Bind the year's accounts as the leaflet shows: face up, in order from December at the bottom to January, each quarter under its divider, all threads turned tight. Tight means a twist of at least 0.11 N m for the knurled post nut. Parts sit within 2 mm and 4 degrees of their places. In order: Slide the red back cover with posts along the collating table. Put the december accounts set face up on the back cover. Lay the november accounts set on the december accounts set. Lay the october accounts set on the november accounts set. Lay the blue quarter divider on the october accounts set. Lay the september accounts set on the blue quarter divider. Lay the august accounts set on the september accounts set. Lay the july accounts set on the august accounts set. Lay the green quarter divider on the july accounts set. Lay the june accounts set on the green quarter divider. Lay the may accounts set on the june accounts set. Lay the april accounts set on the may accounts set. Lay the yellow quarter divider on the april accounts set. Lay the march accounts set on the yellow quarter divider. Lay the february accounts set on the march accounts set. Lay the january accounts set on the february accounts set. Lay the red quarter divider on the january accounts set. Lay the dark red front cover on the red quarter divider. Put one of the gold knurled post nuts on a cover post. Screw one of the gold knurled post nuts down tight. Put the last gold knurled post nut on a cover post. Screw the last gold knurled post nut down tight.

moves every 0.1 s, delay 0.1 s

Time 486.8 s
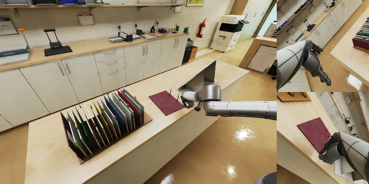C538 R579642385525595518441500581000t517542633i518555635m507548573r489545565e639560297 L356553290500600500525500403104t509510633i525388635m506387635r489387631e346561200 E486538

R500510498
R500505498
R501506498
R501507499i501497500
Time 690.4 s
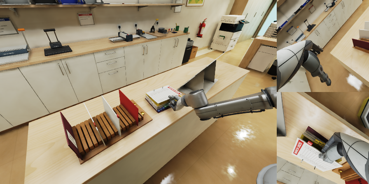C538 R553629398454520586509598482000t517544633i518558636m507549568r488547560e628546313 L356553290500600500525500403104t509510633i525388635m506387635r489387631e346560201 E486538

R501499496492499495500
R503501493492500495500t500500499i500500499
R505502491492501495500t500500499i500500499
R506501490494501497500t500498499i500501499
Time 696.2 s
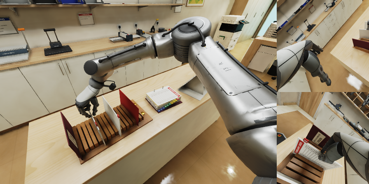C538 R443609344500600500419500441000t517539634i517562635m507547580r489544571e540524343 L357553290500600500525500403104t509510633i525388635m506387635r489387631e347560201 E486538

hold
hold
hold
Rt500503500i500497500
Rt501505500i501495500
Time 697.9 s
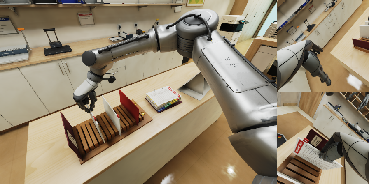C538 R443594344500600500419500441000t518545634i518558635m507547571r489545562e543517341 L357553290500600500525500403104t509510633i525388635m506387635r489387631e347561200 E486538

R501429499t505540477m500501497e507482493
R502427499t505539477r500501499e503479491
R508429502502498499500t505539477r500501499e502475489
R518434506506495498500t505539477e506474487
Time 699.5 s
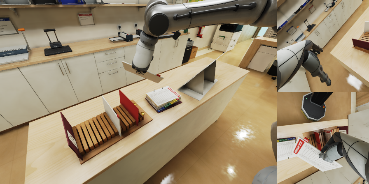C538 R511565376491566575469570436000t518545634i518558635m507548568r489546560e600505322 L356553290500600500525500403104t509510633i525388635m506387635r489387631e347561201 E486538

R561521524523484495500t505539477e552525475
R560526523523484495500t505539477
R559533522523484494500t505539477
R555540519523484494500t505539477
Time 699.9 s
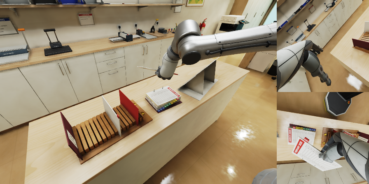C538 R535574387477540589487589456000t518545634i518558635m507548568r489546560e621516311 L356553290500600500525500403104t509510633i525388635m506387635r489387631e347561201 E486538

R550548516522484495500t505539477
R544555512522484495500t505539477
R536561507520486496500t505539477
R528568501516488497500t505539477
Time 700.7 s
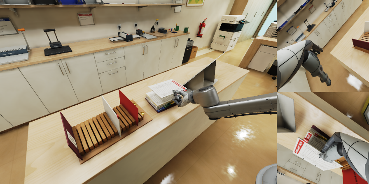C538 R557618392453508588504600493000t518545634i518558635m507548568r489546560e636546303 L356553290500600500525500403104t509510633i525388635m506387635r489387631e346561200 E486538

R501516496t505539477
R501507497t505539477i509458472
R501502499t505539477
Rt505539477
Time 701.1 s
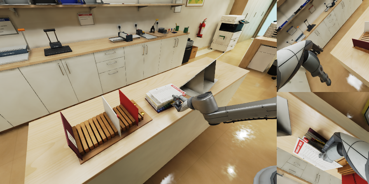C538 R557623392452508588504600493000t518545634i518558635m507548568r489546560e636549303 L356553290500600500525500403104t509510633i525388635m506387635r489387631e347561201 E486538

Rt505539477
Rt505539477
Rt505539477
R500499499t505539477
Rt505539477
R499499499t505539477
Rt505539477
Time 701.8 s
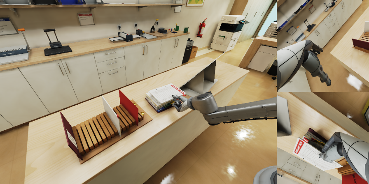C538 R557623392452508588504600493000t518545634i518558635m507548568r489546560e636549303 L356553290500600500525500403104t509510633i525388635m506387635r489387631e347561201 E486538

Rt505539477
R500499499t505539477
Rt505539477
R500500500t505539477
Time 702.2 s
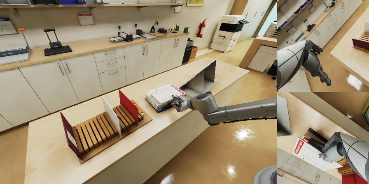C538 R557623392452508588504600493000t518545634i518558635m507548568r489546560e636549303 L356553290500600500525500403104t509510633i525388635m506387635r489387631e347561201 E486538

R497500505t505539477
R494501511499500499500t505539478
R492502513t505539478
R492502513499501499500t505539478
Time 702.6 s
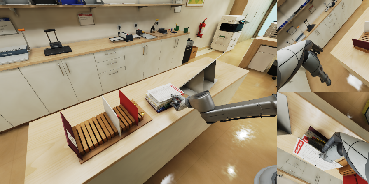C538 R554624396452509588505600492000t518545634i518558635m507548568r489546560e633550307 L356553290500600500525500403104t509510633i525388635m506387635r489387631e347561201 E486538

R495502508499501499500t505539478
R499502502t505539478
R501505499t505539477
R500506499499500500500t505539478
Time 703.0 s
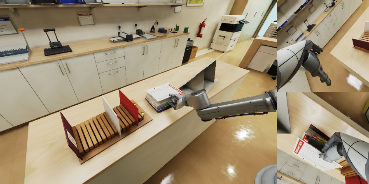C538 R553626398453511588506599491000t518545634i518558635m507548568r489546560e632551310 L356553290500600500525500403104t509510633i525388635m506387635r489387631e347561201 E486538

R501506499499500499500t505539478
R501505499499500499500t505539478
R500504499499500499500t505539478
R499502498t505539478
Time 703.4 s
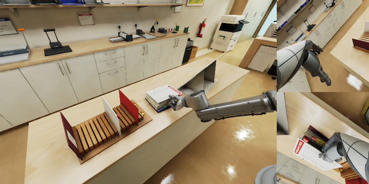C538 R553629398453513587507599489000t518545634i518558635m507548568r489546560e631552311 L356553290500600500525500403104t509510633i525388635m506387635r489387631e347561201 E486538

R499502499t505539478
R500502500t505539478
Rt505539478
R501499500499500500500t505539478
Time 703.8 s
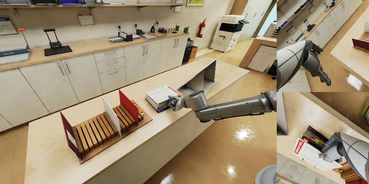C538 R553630398453513587507599489000t518545634i518558635m507548568r489546560e630552311 L356553290500600500525500403104t509510633i525388635m506387635r489387631e347561201 E486538

Rt505539478
Rt505539478
Rt505539478
Rt505539478
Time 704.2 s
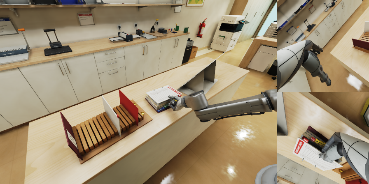C538 R553630398453514587507599488000t518545634i518558635m507548568r489546560e630552311 L356553290500600500525500403104t509510633i525388635m506387635r489387631e347561201 E486538

R500499499t505539478
R500498499499500500500t503530485i507466481
R499496500494500497500t501511496i502488495
R500493500489499495500t500500499i500501500e485467514
R501495498489500494500t500500499
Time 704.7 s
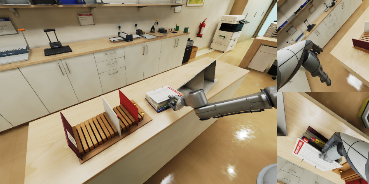C538 R553629398453522586511597480000t517544634i518559636m507548568r489546560e628545314 L356553290500600500525500403104t509510633i525388635m506387635r489387631e346561201 E486538

R503499495491500495500t500499500i500500499
R504502492492500495500i500500499
R506501491492500496500t500498500i500501500
R506500489i500502500
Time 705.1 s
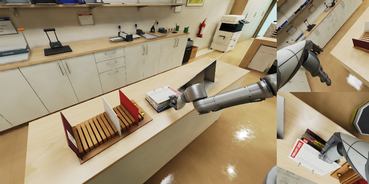C538 R555629396455535582517593469000t517542634i518561635m507548568r489546560e625537316 L356553290500600500525500403104t509510633i525388635m506387635r489387631e347561201 E486538

R506499488t500499500
R508495483m500500501r500500501
R507487479499501500500t500499500i500499500m500501504r500498505
R496474476498502500500i500499500m500499504r500497507
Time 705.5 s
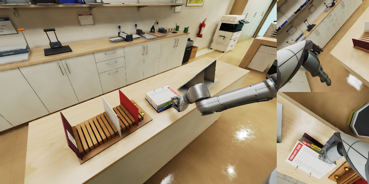C538 R557626388456538582517593466000t517540634i518562635m507549571r489545563e628534311 L356553290500600500525500403104t509510633i525388635m506387635r489387631e346561201 E486538

R482462477496505501500m500499508r500498507
R467455482490510502500m500499505r500499506
R458454487485515503500m500501504
R454456489481519504500i499500500m500500502r500500502
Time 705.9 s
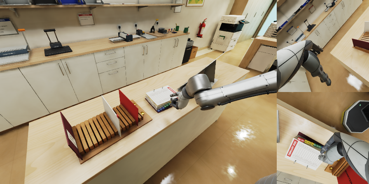C538 R546611382465546582510588454000t517540634i518561635m507548577r489543570e624524312 L356553290500600500525500403104t509510633i525388635m506387635r489387631e346560201 E486538

R455459489478521505500m500500502r500500501e457461524
R453463488477522505500m500500502
R451467487477522505500m500500502
R448473487477522505500
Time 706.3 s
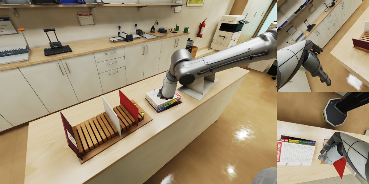C538 R526596376487571569482567428000t517540634i517561635m507548580r489543571e607510321 L356553290500600500525500403104t509510633i525388635m506387635r489387631e347561201 E486538

R446478488477522505500e449484524
R445483488477522505500e449490524
R445486487478522505500e452497522
R445491487478522505500e455505521
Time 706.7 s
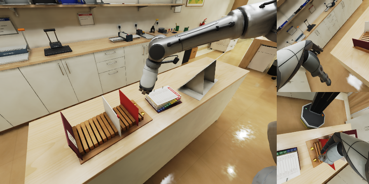C538 R507591370499587549458544420000t517540634i517561635m507547580r489543571e588505330 L356554290500600500525500403104t509510633i525388635m506387635r489387631e347561200 E486538

R445495487477523506500e456510520
R446497488477523506500e459513519
R446498488478522506500e461516517
R444501487481520506500e463521517
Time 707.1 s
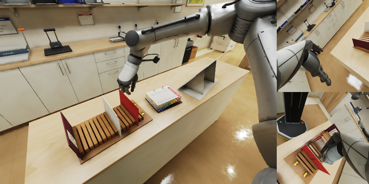C538 R482590363503599514429513431000t517540634i517561635m507547580r489543571e571509337 L356553290500600500525500403104t509510633i525388635m506387635r489387631e347561200 E486538

R443504486484517505500e466528517
R452513487489511504500e471530515
R465522489494506503500e478532513
R480522493497503502500e487526509
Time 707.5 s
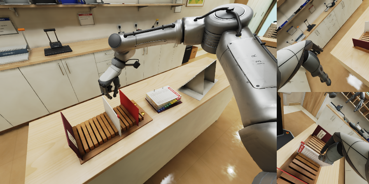C538 R464596358501600500420501441000t517540634i517561635m507547580r489543571e559519343 L357553290500600500525500403104t509510633i525388635m506387635r489387631e348561200 E486538

R493515497
R499508499
R501504499
hold
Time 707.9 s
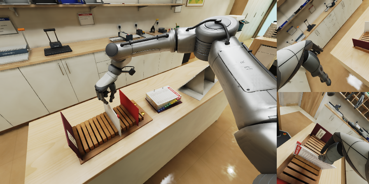C538 R462600358500600500419500441000t517540634i517561635m507547580r489543571e558524344 L357553290500600500525500403104t509510633i525388635m506387635r489387631e347561200 E486538

hold
hold
R501499499
hold
hold
hold
R502499499
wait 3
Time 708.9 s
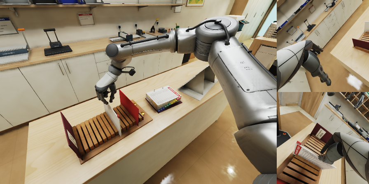C538 R462600358500600500419500441000t517540634i517561635m507547580r489543571e558524344 L357553290500600500525500403104t509510633i525388635m506387635r489387631e347561200 E486538

R501502499
R501506498
R501510498
R501512499
R501514499
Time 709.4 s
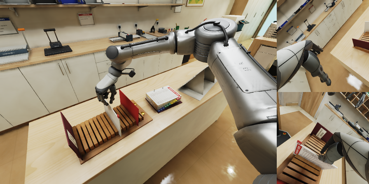C538 R462603357500600500419500441000t517540634i517561635m507547580r489543571e558526345 L357553290500600500525500403104t509510633i525388635m506387635r489387631e347561201 E486538

R500514498
R500511497
R499507497
R500503498
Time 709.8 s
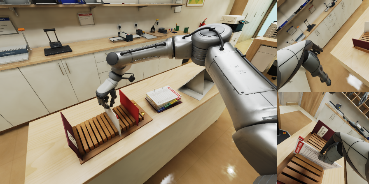C538 R462608357500600500419500441000t517540634i517561635m507547580r489543571e557529345 L357553290500600500525500403104t509510633i525388635m506387635r489387631e347561200 E486538

Re496499500
hold
hold
Ri500499500
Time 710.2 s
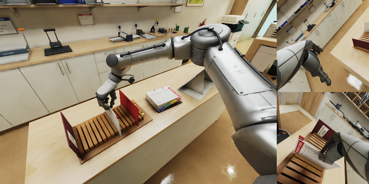C538 R462609357500600500419500441000t517540634i517561635m507547580r489543571e556528345 L357553290500600500525500403104t509510633i525388635m506387635r489387631e347561200 E486538

Rt500503501i500496501
hold
Rt501504500i501494499
Rt500502499
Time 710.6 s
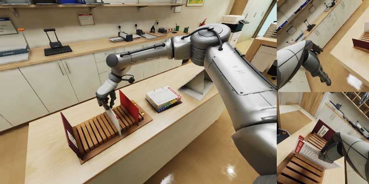C538 R462609357500600500419500441000t517541635i517559637m507547580r489543571e556528345 L357554290500600500525500403104t509510633i525388635m506387635r489387631e347561200 E486538

Rt502518493i504481492m500500498r500500499
Rt504535483i506468483m500500496r500500497
Rt507545473i506460473
R501498499t507545473i503461473m500500497r500500497
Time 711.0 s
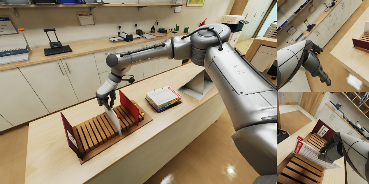C538 R462609357500600500419500441000t517541634i522555636m507548577r489543569e556528345 L357554290500600500525500403104t509510633i525388635m506387635r489387631e347561200 E486538

R501492499t507545474i507459473m500500497r500500497
R501484499t507544475i508459474m500500497r500500497
R502470500t507544475m500500497r500501497
R502457500t507543475i509458473m500500497r500501497e501480494
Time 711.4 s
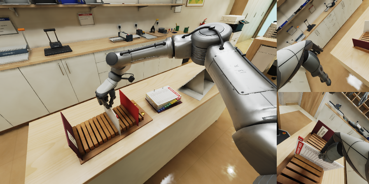C538 R462603357500600500419500441000t517543634i519557636m507548573r489544565e557526344 L357553290500600500525500403104t509510633i525388635m506387635r489387631e347561200 E486538

R501443499t507542475i509457472m500500497r500501497e501472491
R501434498t507542475m500500497r500501497e500471490
R501429499t507542475m500501497e500472489
R503430499501499499500t507542475r500501499e500481492
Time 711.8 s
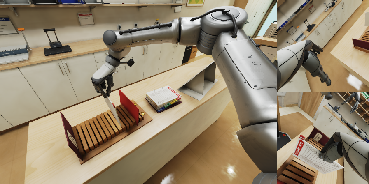C538 R462578357500600500419500441000t517544634i518557636m507548569r489545561e559513340 L357553290500600500525500403104t509510633i525388635m506387635r489387631e347561201 E486538

R509432502505496499500t507542475r500502499
R520441507509493498500t507542475
R537464512515489496500t507542475e516481489
R551490516520486495500t507542475e529488490
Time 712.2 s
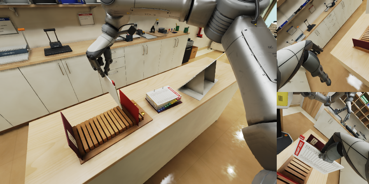C538 R467556359501600509423507436000t517544634i518557636m507549568r489547560e564505336 L357553290500600500525500403104t509510633i525388635m506387635r489387631e347561200 E486538

R557509518522484494500t507542475e537496492
R557518519523483494500t507542475e539501492
R555522519524482494500t507542475e541504490
R555523518524482494500t507542475e543506488
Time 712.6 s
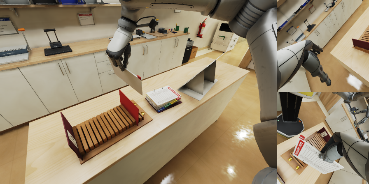C538 R492560369502589545444538427000t517544634i518557636m507549568r489547560e581504332 L356553290500600500525500403104t509510633i525388635m506387635r489387631e347561200 E486538

R555523518524482494500t507542475
R556523517524482494500t507542475
R557523518525482494500t507542475
R557525519525483494500t507542475e549519478
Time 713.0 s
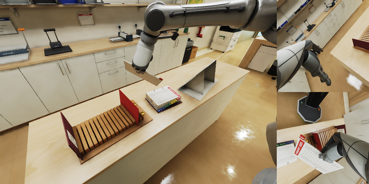C538 R511568378494572569463563431000t517544634i518557636m507549568r489547560e602510325 L356553290500600500525500403104t509510633i525388635m506387635r489387631e347561201 E486538

R555527518524483494500t507542475e547521475
R553531517524483494500t507542475e547526473
R552536516525482494500t507542475e544531472
R550540514525482495500t507542475
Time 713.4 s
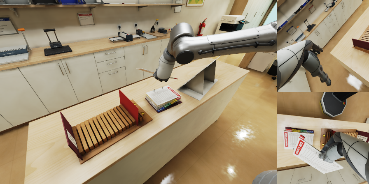C538 R535581388478542588487588454000t517544634i518557636m507549568r489547560e621520314 L356553290500600500525500403104t509510633i525388635m506387635r489387631e347561201 E486538

R546546511524482495500t507542475
R542551509523483495500t507542475
R536557505521485495500t507542475
R530562501516488496500t507542475
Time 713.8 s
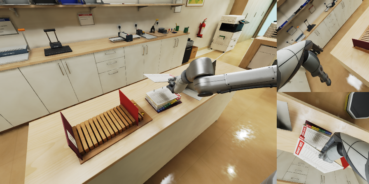C538 R549597393461519590500598479000t517544634i518557636m507549568r489547560e633534304 L356553290500600500525500403104t509510633i525388635m506387635r489387631e347561201 E486538

R521559497510492498500t507542475
R514551495505495500500t507542475
R507536495t507542475
R504522496501499500500t507542475
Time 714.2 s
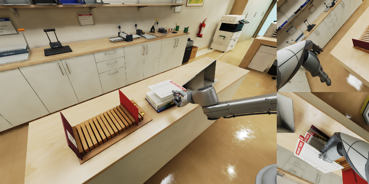C538 R557620392453509588504600492000t517544634i518557636m507549568r489547560e636548302 L356553290500600500525500403104t509510633i525388635m506387635r489387631e346561201 E486538

R501510498t507542475
Rt507542475i509457473
R500501499t507542475
R501500499t508542475
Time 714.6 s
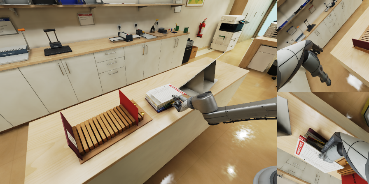C538 R557623392452509587504600492000t517544634i518557636m507549568r489547560e636550303 L356553290500600500525500403104t509510633i525388635m506387635r489387631e347561201 E486538

Rt508542475
Rt508542475
Rt508542475
Rt508542475
R500499499t508542475
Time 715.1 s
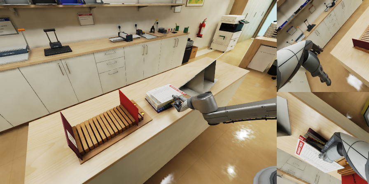C538 R557623392452509587504600492000t517544634i518557636m507549568r489547560e636550303 L356553290500600500525500403104t509510633i525388635m506387635r489387631e347561201 E486538

R499499499t508542475
Rt508542475
Rt508542475
Rt508542475
Rt508542475
R499500502500501499500t508542475
R495501508501503498500t508542475
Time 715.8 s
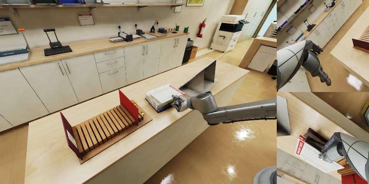C538 R557623392452509587504600492000t517544634i518557636m507549568r489547560e636550304 L356553290500600500525500403104t509510633i525388635m506387635r489387631e347561201 E486538

R492502513501505497500t508542475
R492502514500506496500t508542475
R493502510500504496500t508542475
R496502504
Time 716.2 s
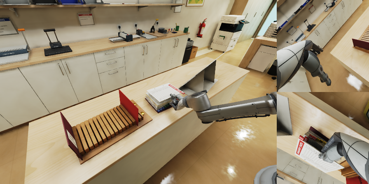C538 R554624397459511590509599492000t517544634i518557636m507549568r489547560e631552310 L356553290500600500525500403104t509510633i525388635m506387635r489387631e347561201 E486538

R500504500
R501506499500501500500
R501507499499501500500
R501506499498500499500
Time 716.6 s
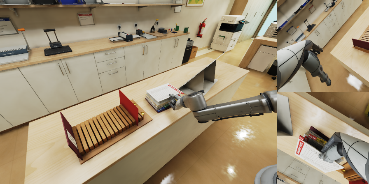C538 R553627398460512591510599492000t517544634i518557636m507549568r489547560e630554312 L356553290500600500525500403104t509510633i525388635m506387635r489387631e347561201 E486538

R501504499
R499502499
R499502499
R500502500
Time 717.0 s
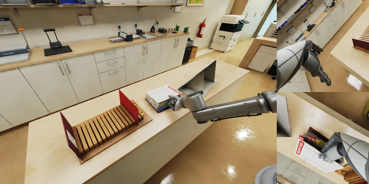C538 R553629398460514591511599490000t517544634i518557636m507549568r489547560e630554312 L356553290500600500525500403104t509510633i525388635m506387635r489387631e347561201 E486538

hold
R501500500499500500500
R501499499
hold
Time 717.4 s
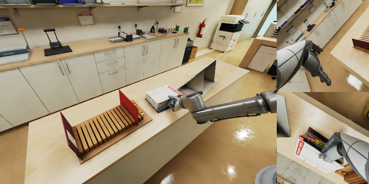C538 R554630398460514590511599489000t517544634i518557636m507549568r489547560e630554312 L356553290500600500525500403104t509510633i525388635m506387635r489387631e347561201 E486538

hold
hold
hold
R501494500493496500500t504523490i504476489
R501489501486493500500t500499500i500499500
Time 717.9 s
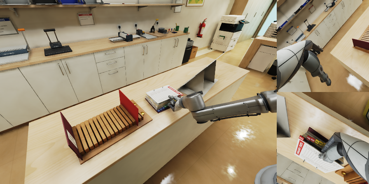C538 R554630398459515590511599488000t517543634i518557636m507549568r489547560e629552312 L356553290500600500525500403104t509510633i525388635m506387635r489387631e347561201 E486538

R502490499487495499500i500501500
R502497495490498497500
R504501493491500496500t500501500i500501500
R505501491492500496500t500501499
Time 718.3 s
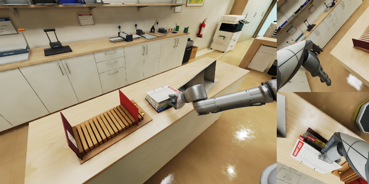C538 R554628397455533583515594471000t517539635i518557636m507549568r489547560e627541314 L356553290500600500525500403104t509510633i525388635m506387635r489387631e347561200 E486538

R506501489t500499499i499507500
R507499487i499508499
R508494483i499506497
R507487480499501499500t500501500i499502499m500500502r500498504
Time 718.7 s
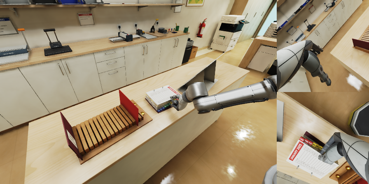C538 R557628392456537582517593467001t517539634i518563635m507549568r489547560e629538311 L356553290500600500525500403104t509510633i525388635m506387635r489387631e347561201 E486538

R495475478497503500500t500501500i500499501m500500505r500499505
R480464480494506502500m500499505r500499506e495476499
R468458487487513503500m500499508r500499506
R462458493481519504500i500499500m500500505
